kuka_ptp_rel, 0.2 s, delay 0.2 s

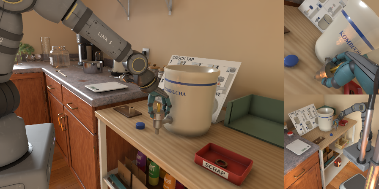R joints 30 17 31 112 -3 18 -11, 529 18 954, 0 -1 -100, 98 18 -1, 38, tips 12 14 104, 20 65 106, 5 65 105. Torso joints 535. Base. Camera 257 -520 1203, 35 89 -28, 93 -35 3

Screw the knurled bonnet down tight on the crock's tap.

PTP_REL {A1 -13.28, A2 2.01, A3 -9.50, A4 -2.58, A5 -12.09, A6 10.15, A7 29.62}
GRIP(23.8)
SET_thumb({thumb_x 1.6, thumb_y -0.8, thumb_z 0.0})
SET_index({index_x 0.0, index_y -1.5, index_z -0.3})
SET_middle({middle_x -0.8, middle_y -1.3, middle_z -0.3})
